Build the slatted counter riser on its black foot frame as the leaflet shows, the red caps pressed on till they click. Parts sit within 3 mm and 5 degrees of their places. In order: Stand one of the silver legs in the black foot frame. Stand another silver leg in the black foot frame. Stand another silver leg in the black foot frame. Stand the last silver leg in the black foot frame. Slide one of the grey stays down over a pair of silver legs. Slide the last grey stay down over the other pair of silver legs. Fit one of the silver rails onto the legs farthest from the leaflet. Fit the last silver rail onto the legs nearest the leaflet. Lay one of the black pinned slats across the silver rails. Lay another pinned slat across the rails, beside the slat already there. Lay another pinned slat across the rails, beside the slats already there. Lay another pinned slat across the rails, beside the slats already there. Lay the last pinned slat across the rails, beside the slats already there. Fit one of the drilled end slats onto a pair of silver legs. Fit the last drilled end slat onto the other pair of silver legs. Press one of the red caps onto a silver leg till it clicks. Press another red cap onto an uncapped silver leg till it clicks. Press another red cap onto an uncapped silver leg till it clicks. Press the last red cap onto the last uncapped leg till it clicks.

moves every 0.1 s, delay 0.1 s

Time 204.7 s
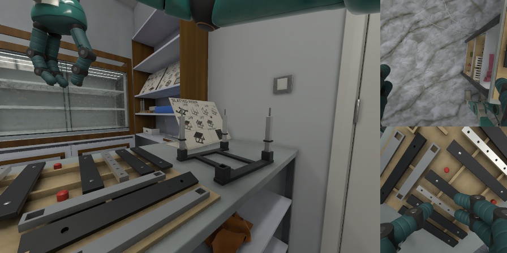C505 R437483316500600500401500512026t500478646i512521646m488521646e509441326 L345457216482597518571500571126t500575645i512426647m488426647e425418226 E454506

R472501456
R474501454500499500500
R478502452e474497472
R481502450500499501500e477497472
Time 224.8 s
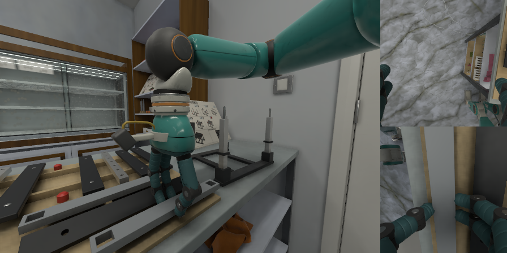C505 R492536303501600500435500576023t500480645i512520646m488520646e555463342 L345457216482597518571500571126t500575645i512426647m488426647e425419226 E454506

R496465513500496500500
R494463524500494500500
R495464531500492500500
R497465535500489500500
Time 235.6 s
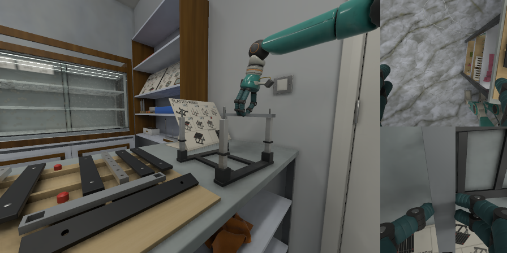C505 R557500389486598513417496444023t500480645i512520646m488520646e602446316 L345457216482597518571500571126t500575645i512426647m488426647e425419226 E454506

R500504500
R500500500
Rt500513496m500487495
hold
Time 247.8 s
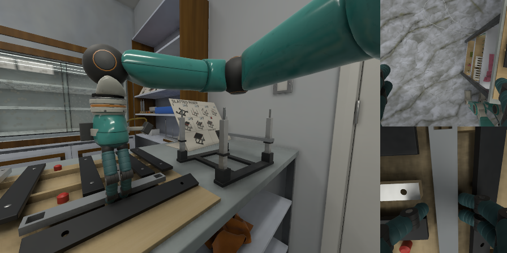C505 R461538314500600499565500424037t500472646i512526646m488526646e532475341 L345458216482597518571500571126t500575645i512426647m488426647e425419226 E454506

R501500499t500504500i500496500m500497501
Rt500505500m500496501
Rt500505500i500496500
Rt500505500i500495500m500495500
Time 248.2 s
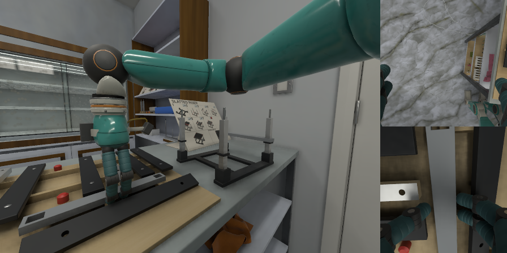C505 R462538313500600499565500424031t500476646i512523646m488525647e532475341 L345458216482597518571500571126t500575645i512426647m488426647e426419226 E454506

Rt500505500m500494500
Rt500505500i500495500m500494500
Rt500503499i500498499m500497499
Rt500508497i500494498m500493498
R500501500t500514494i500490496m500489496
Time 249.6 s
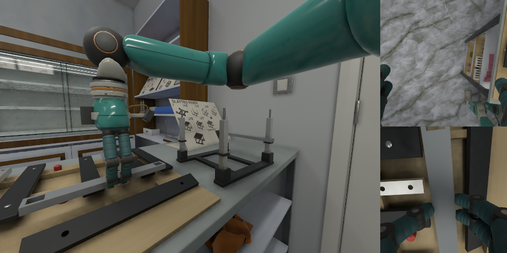C505 R462529314500600499564500423023t500480645i512520646m488521647e532471341 L345458216482597518571500571126t500575645i512426647m488426647e426419226 E454506

R506466520500514500500
R508467522500517500500
R510469522500518500500
R511471521500518500500
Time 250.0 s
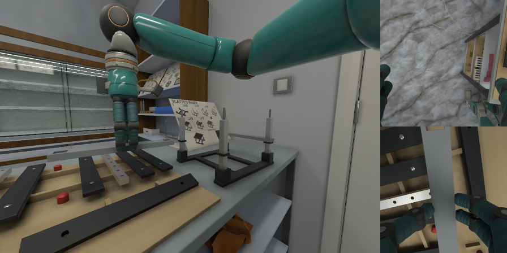C505 R465515323499600500546500411023t500480645i512520646m488521647e537465341 L345458216482597518571500571126t500575645i512426647m488426647e426419226 E454506

R512473520500517500500
R512475519500517500500e514485499
R513477519500518500500
R514479518500518500500
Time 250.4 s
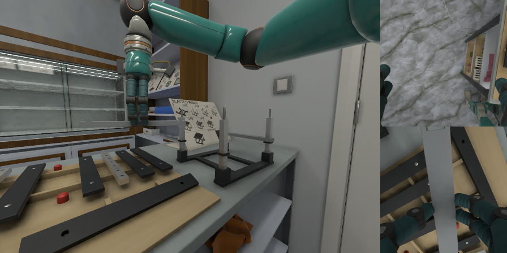C505 R470503332499600500520500402023t500480645i512520646m488521647e543458341 L345458216482597518571500571126t500575645i512426647m488426647e425419226 E454506

R515480517501517500500
R516482516501517500500
R516483515500518500500
R517485514500518500500
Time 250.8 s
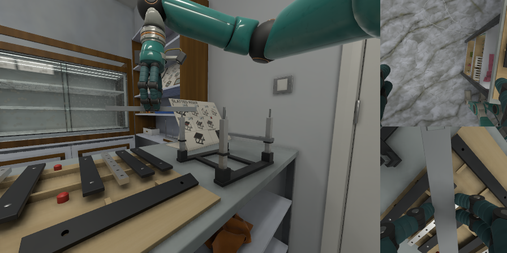C505 R477494339499600501493501400023t500480645i512520646m488521647e550454340 L345458216482597518571500571126t500575645i512426647m488426647e425419226 E454506

R517487514500517499500
R518488513500517499500
R519489512500518500500
R520491511500518500500
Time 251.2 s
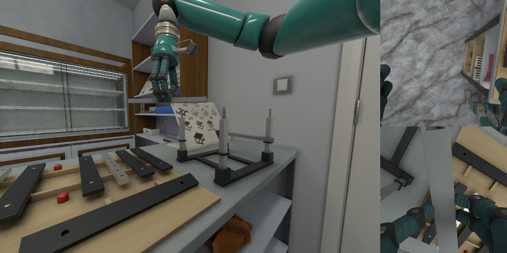C505 R485488345500600501467501406023t500480645i512520646m488521647e556452339 L345458216482597518571500571126t500575645i512426647m488426647e425419226 E454506

R520492510500518500500
R521494509500517500500
R522496509500517500500
R523498508500518500500
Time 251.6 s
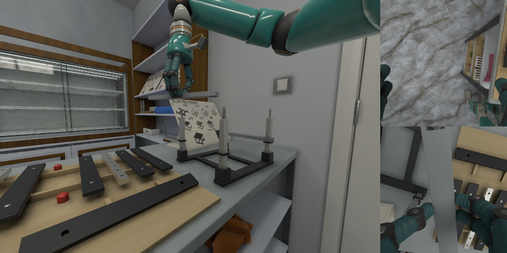C505 R494485350500600501442501418023t500480645i512520646m488521647e564450338 L345458216482597518571500571126t500575645i512426647m488426647e425419226 E454506

R523501507500517500500e522494492
R522504505500516500500e522495492
R520505503500515500500e520499493
R516507502500511500500e516500494
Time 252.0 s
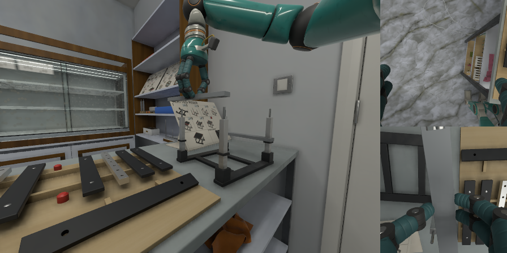C505 R504486352500600501423501436023t500480645i512520646m488521647e573449335 L346457216482597519571500571126t500575645i512426647m488426647e425419226 E454506

R511509501499507500500e511501496
R505505500e506501498
Re501501500
R500500500
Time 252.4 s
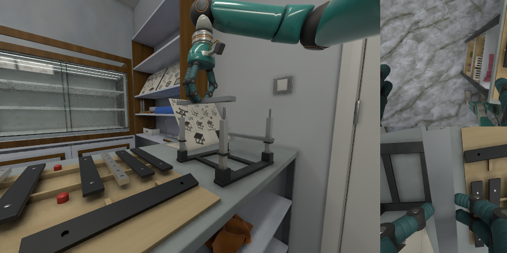C505 R508489353500600500418500443023t500480645i512520646m488521647e578449332 L346458216482597519571500571126t500575645i512426647m488426647e426419226 E454506

hold
R500500501
R499503502500503499500
R497508503500505499500
R498515503
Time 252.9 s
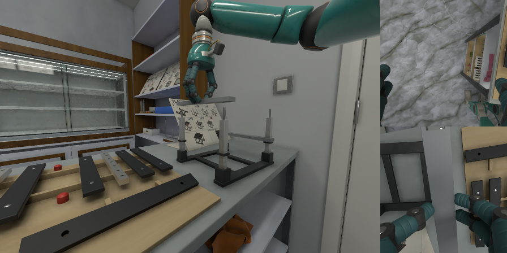C505 R508489353500600500417500444023t500480645i512520646m488521647e578449333 L345458216482597518571500571126t500575645i512426647m488426647e425419226 E454506

R499520502500501500500
R500519500
R500514500
R500508500
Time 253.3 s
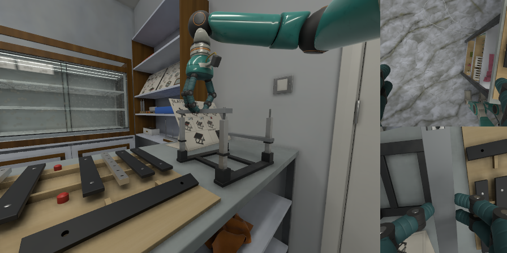C505 R508497354501600500415501447023t500480645i512520646m488521647e578451333 L345458216482597518571500571126t500575645i512426647m488426647e425419226 E454506

hold
hold
hold
R499500499
hold
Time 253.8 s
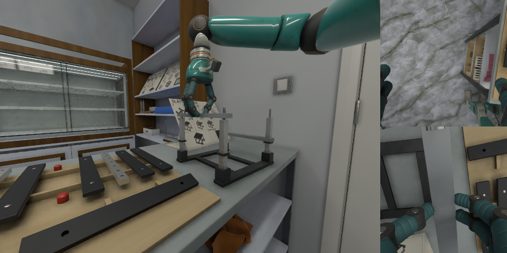C505 R508499354501600500415501447023t500480645i512520646m488521647e579452333 L345458216482597518571500571126t500575645i512426647m488426647e426419226 E454506

hold
R500500500500501500500
hold
hold
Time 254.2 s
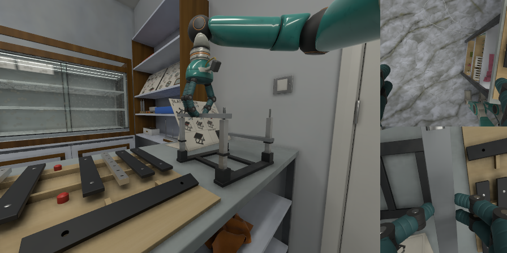C505 R507499354501600500415501447023t500480645i512520646m488521647e579452333 L345458216482597518571500571126t500575645i512426647m488426647e426419226 E454506

hold
R500500500500499500500
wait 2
R500501500
R500502500
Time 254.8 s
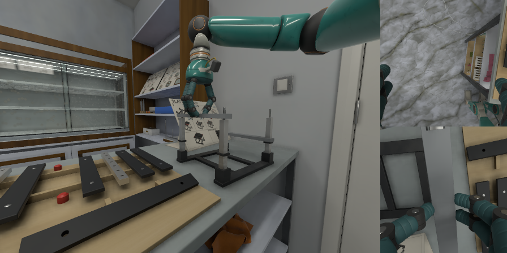C505 R507499354501600500415501447023t500480645i512520646m488521647e579452333 L345458216482597518571500571126t500575645i512426647m488426647e426419226 E454506

R500503500
R500504500
R500504500
hold
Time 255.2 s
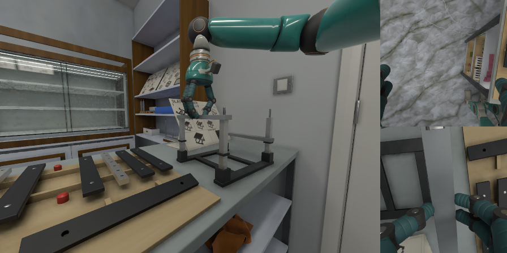C505 R507501354501600500415501447023t500480645i512520646m488521647e579452333 L345458216482597518571500571126t500575645i512426647m488426647e426419226 E454506

hold
hold
R500499500
R500498500499500499500
R500497500
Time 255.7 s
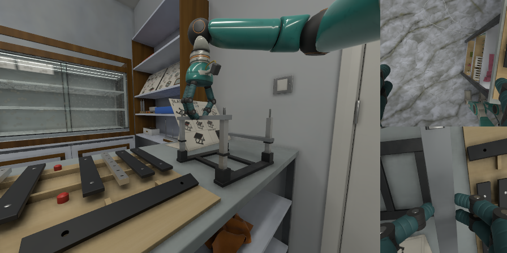C505 R507501354501600500415501447023t500480645i512520646m488521647e579452333 L345458216482597518571500571126t500575645i512426647m488426647e426419226 E454506

R499498500499500499500
R500499500
hold
hold
hold
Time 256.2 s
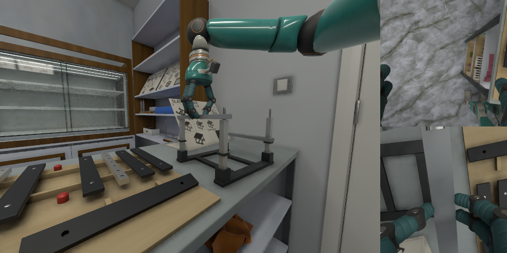C505 R507500354502600499415501447023t500480645i512520646m488521647e578452334 L345458216482597518571500571126t500575645i512426647m488426647e425419226 E454506

R500499499
hold
R500500500
R500502500
R500504500
R500504500
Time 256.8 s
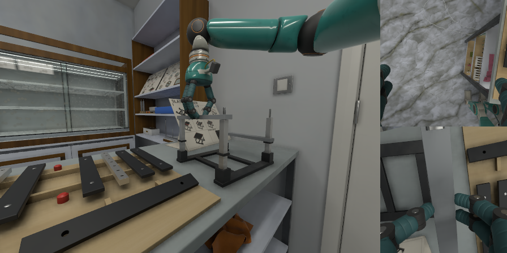C505 R507501353502600499415501447023t500480645i512520646m488521647e578452334 L345458216482597518571500571126t500575645i512426647m488426647e426419226 E454506

hold
hold
R500500500
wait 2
R500508500501500501500
R500517499502500502500
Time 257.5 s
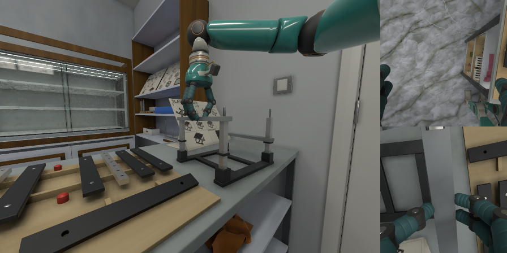C505 R507502353502600499415501447023t500480645i512520646m488521647e578452334 L345458216482597518571500571126t500575645i512426647m488426647e426419226 E454506

R500522499502501501500
R500524500
R500526500
R500525501
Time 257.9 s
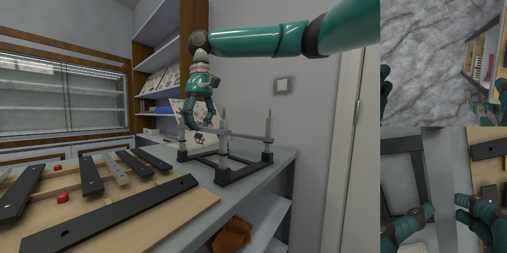C505 R507511353501600501415501448023t500480645i512520646m488521647e579454334 L345458216482597518571500571126t500575645i512426647m488426647e425419226 E454506

R500521501
R500516500
R500509500
hold
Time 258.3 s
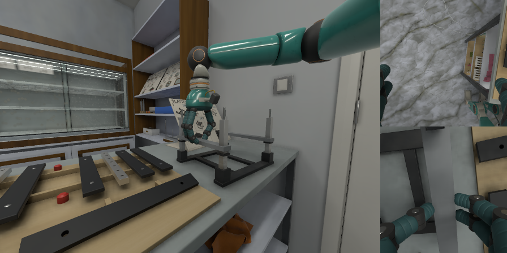C505 R508520353501600501415501447023t500480645i512520646m488521647e579457334 L345458216482597518571500571126t500575645i512426647m488426647e425419226 E454506

hold
hold
Rt500507498i500494498m500493498
Rt500499500i500499500m500499500
Rt500498500i500502500m500502500
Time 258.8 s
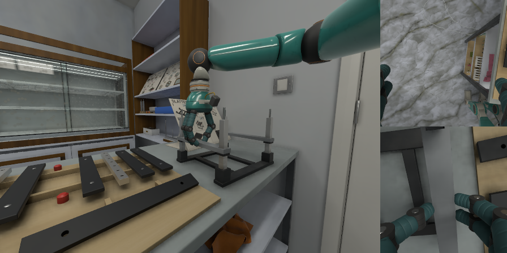C505 R508521353501600501415501447024t500480645i512520646m488521647e580457334 L345458216482597518571500571126t500575645i512426647m488426647e425419226 E454506

Rt500498500i500503500m500503500
Rt500497500i500504500m500504500
Rt500495500i500505500m500505500
Rt500495500
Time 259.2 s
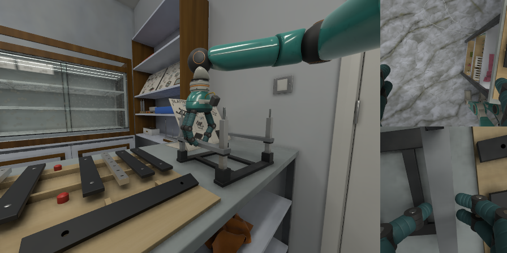C505 R508521353501600501415501447030t500476646i512523646m488524647e580457334 L345458216482597518571500571126t500575645i512426647m488426647e426419226 E454506

hold
hold
Ri500501500
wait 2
R500491499t500502500i500499500m500498499
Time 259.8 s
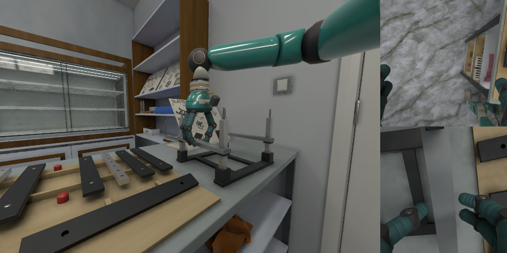C505 R508521353501600501415501447038t500472646i512527646m488528647e580457334 L345458216482597518571500571126t500575645i512426647m488426647e425419226 E454506

R499483499t500507498i500495499m500494498
R495481499500499500500t500502500i500499500m500498500e496492499
R488484498t500507498i500495499m500494499e490495503
R475489497500498500500t500500501i500499501m500499501
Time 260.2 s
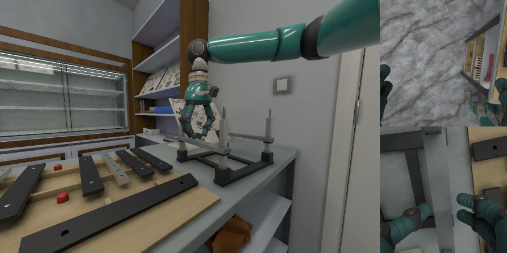C505 R506514353501600501415501447031t500476645i512524646m488524646e579454334 L345458216482597518571500571126t500575645i512426647m488426647e425419226 E454506

R464495495500498500500t500504499i500497499m500497499
R456500494500497500500t500498501i500500501m500501501
R453502493500497500500
R452504493500497501500
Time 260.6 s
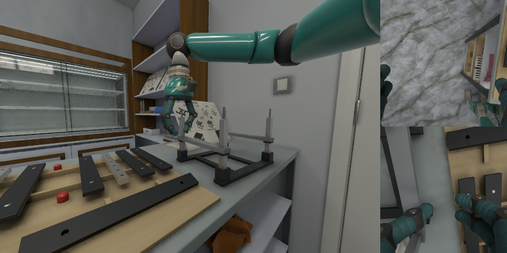C505 R489512351501600501417501444027t500478645i512522646m488522646e566457339 L345457216482597518571500571126t500575645i512426647m488426647e425419226 E454506

R453505493500497501500
R453507493500496500500
R453508493500496500500e454506499
R453510493500497501500e456505496
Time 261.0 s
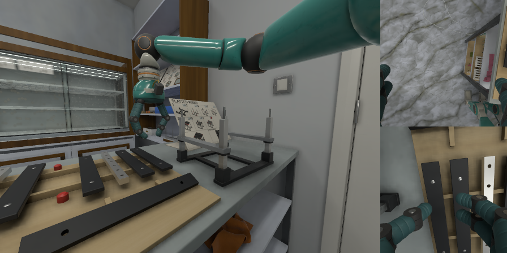C505 R468515348501600500421501439030t500477645i512523647m488523647e545461341 L345457216482597518571500571126t500575645i512426647m488426647e425419226 E454506

R454510493500497501500e457506493
R459511494500497501500
R465513495
R475513497501498500500
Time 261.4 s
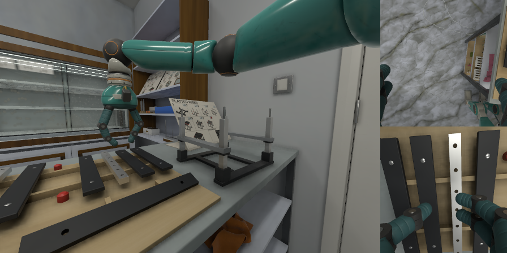C505 R449520345500600500423500436030t500477645i512523647m488523647e526463339 L345457216482597518571500571126t500575645i512426647m488426647e426418226 E454506

R485511498
R494506499
R499502499500500501500
R500500500
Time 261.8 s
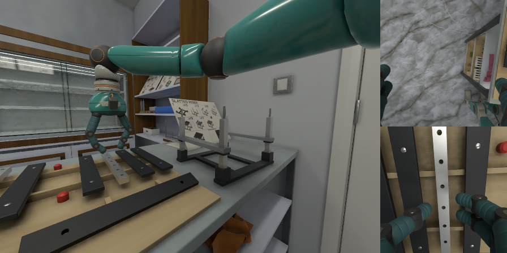C505 R443524344500600500424501435030t500477645i512523647m488523647e518466336 L345457216482597518571500571126t500575645i512426647m488426647e425419226 E454506

hold
R500502500
R501509501
R501516501
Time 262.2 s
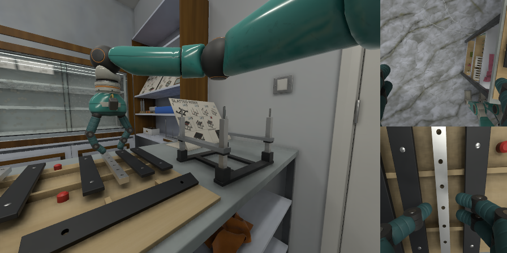C505 R443525344500600500424500435030t500477645i512523647m488523647e518466337 L345457216482597518571500571126t500575645i512426647m488426647e425419226 E454506

R501522501
R500524501
R500521501
R500515500
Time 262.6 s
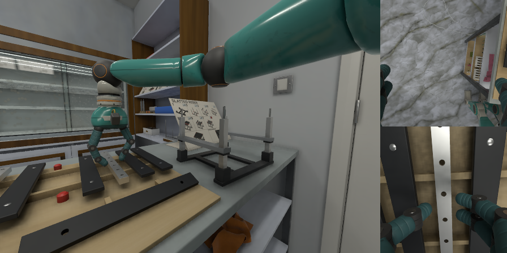C505 R444534345500600500424500435030t500477645i512523647m488523647e518471337 L345457216482597518571500571126t500575645i512426647m488426647e425419226 E454506

R500508500
hold
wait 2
Rt500505500i500494500m500494500
hold
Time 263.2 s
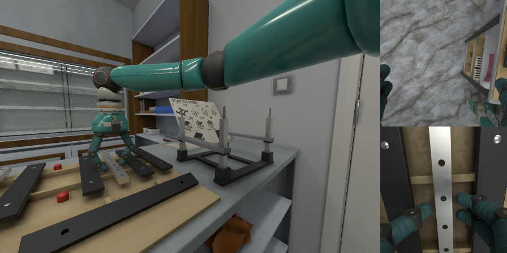C505 R444537345500600500424500435029t500477645i512523647m488523647e518473337 L345457216482597518571500571126t500575645i512426647m488426647e425419226 E454506

Ri500494499m500494499
Rt500505500i500494499m500494499
Rt500504500i500494500m500494500
Rt500499500i500498500m500498500
Rt500505498i500497499m500497499
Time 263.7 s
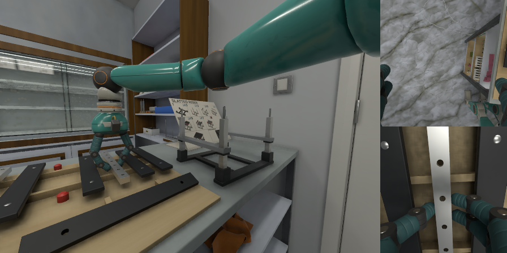C505 R444537345500600500424500435017t500482646i512516647m488516647e518473337 L345457216482597518571500571126t500575645i512426647m488426647e425419226 E454506

Rt500511495i500493496m500493496
Rt500516493i500490495m500490495
Rt500515494i500490496m500490496
hold
hold
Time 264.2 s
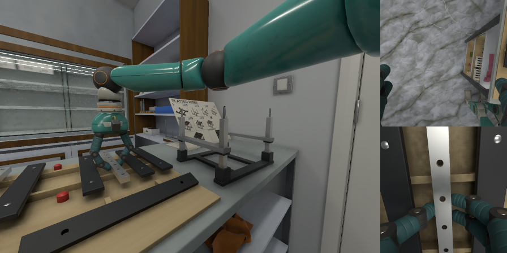C505 R444537345500600500424500435015t500483645i512515646m488515646e518473337 L345457216482597518571500571126t500575645i512426647m488426647e425419226 E454506

R500490500i500489496m500489496
R501478500
R504465500500502501500e505480501
R508457499500504500500e509476501
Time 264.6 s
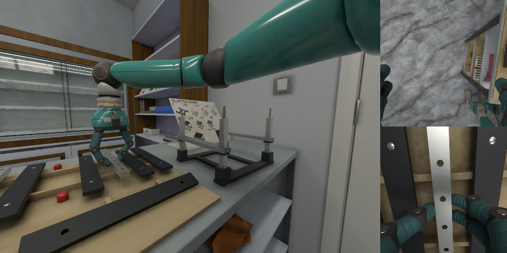C505 R444532345500600500424500435015t500484645i512515646m488516646e519471337 L345457216482597518571500571126t500575645i512426647m488426647e425419226 E454506

R515453500500507500500e514475503
R522455500499510500500e519477504
R528456501499514500500
R532459501500516500500
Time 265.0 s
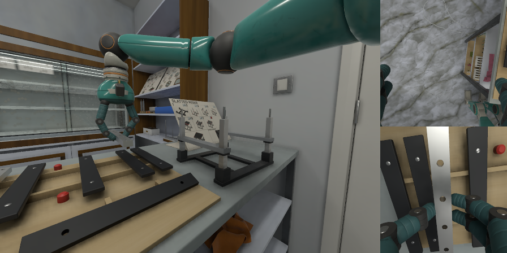C505 R450513345499600500418499443015t500484645i512515646m488516646e525461338 L345458216482597518571500571126t500575645i512426647m488426647e425419226 E454506

R535466501500517499500
R536469501499518499500
R537474501499518500500
R537478501500518500500
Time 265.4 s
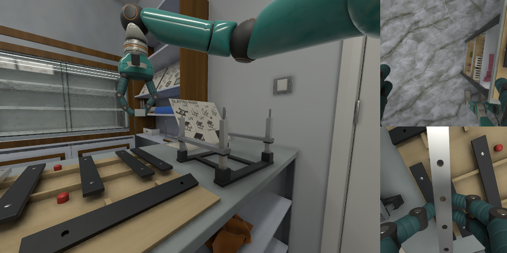C505 R465497345499600500406499466015t500484645i512515646m488516646e539453339 L345458216482597518571500570126t500575645i512426647m488426647e425419226 E454506

R537481501500518499500
R537483501499518499500
R537486501499518500500
R537488501500518500500
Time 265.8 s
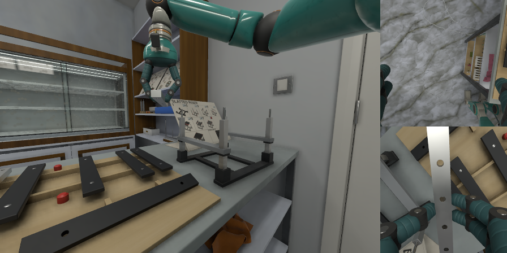C505 R482488346500600500400500494015t500484645i512515646m488516646e554450339 L345458216482597519571500571126t500575645i512426647m488426647e425419226 E454506

R537490501500518499500
R536491501500518499500
R536493501499518500500
R536495501499518500500
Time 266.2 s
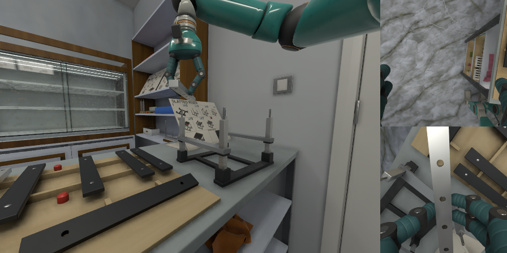C505 R498484346500600501402500522015t500484645i512515646m488516646e569448335 L345458216482597519571500571126t500575645i512426647m488426647e425419226 E454506

R537497501500518500500
R537499501500518500500
R536500501500518500500
R536501501499518499500
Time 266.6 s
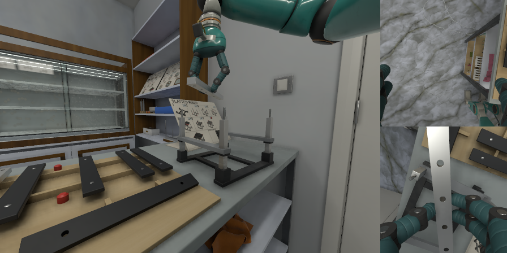C505 R514482346499600500412499548015t500484645i512515646m488516646e584447329 L345458216482597519571500570126t500575645i512426647m488426647e425419226 E454506

R537503502499518499500
R536506502500518500500
R534508501500517500500
R530510500500515500500e523503480
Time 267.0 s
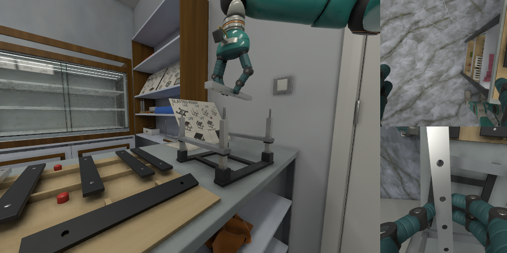C505 R530484347499600500429500570015t500484645i512515646m488516646e598446320 L345458216482597518571500571126t500575645i512426647m488426647e425419226 E454506

R522511500500511500500
R514511501500507500500
R507507501500504499500
hold
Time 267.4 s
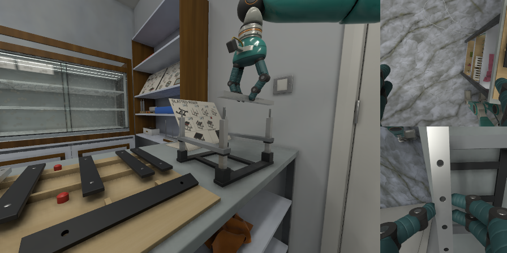C505 R541488347499600500442500582015t500484645i512515646m488516646e606447312 L345458216482597518571500571126t500575645i512426647m488426647e425419226 E454506

R500500500
hold
R500500500
R499501500
R498502500501500499500
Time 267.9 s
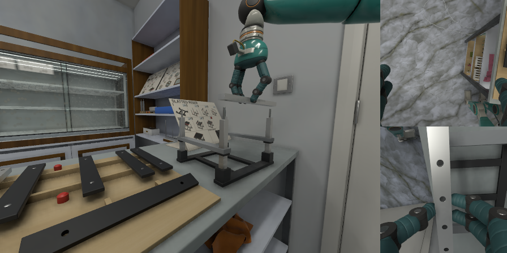C505 R541489347500600500443500582015t500484645i512515646m488516646e606447312 L345458216482597518571500571126t500575645i512426647m488426647e425419226 E454506

R499503500
R499503500501501499500
R499504501501501499500
R499504501
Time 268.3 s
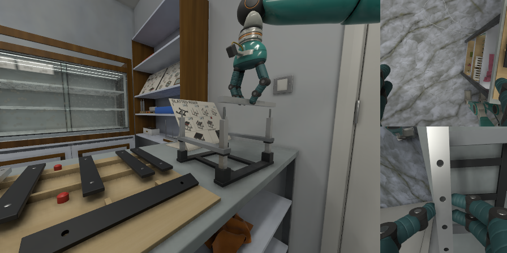C505 R541490347501600501444499583015t500484645i512515646m488516646e605447312 L345458216482597518571500571126t500575645i512426647m488426647e426419226 E454506

R500505500501500500500
R500505500
R500505500
R500504500
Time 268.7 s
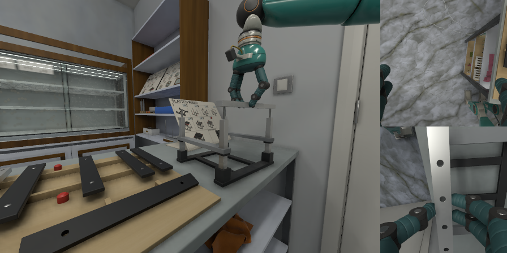C505 R541492347501600503444499583015t500484645i512515646m488516646e606447312 L345458216482597518571500571126t500575645i512426647m488426647e425419226 E454506

R500503500
hold
hold
hold
